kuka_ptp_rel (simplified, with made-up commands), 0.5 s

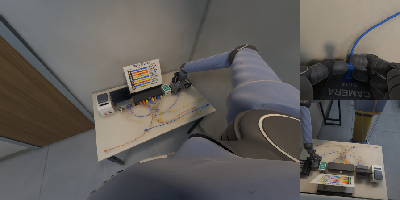R joints 80 56 -122 72 -48 6 17, 752 -646 26, 3 1 -100, -6 100 1, 6, tips 0 -16 158, 15 10 160, -15 15 160. Torso joints 929. Base. Camera 125 -39 937, 57 -23 -79, -38 -92 0

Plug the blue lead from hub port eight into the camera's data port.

PTP_REL {A1 -0.26, A2 -0.99, A3 0.25, A4 -1.65, A5 -0.24, A6 0.78, A7 -0.30}
GRIP(0.0)
